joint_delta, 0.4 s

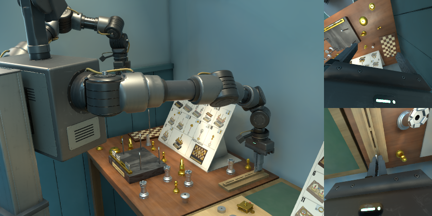R joints 86 31 -125 39 -62 26 129, 634 -478 43, 0 0 -100, 38 92 0, 4. L joints 124 16 -126 83 -69 35 96, 591 199 311, 0 0 -100, 84 54 0, 110. Torso joints 739. Base. Camera -524 -929 674, 75 60 -30, 61 -79 -4

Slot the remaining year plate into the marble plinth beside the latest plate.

R514508506518489492499496 L500501500502500499501500 B500500500
